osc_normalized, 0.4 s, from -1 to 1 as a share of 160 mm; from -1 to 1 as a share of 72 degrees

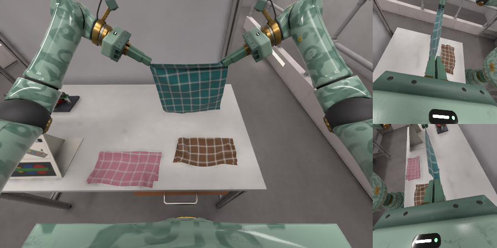R 574 -136 1194, 0 81 -58, 100 -1 -1, 2. L 571 131 1198, 0 -83 -56, -100 0 0, 2. Base. Head 0 52. Camera 122 0 1428, 62 0 -79, 0 -100 0

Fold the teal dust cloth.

[0.004, 0.002, 0.008, 0.000, 0.000, 0.000, 1.00, -0.002, 0.002, 0.008, 0.000, 0.000, 0.000, 0.91, 0.000, 0.000, 0.000, 0.000, 0.000]
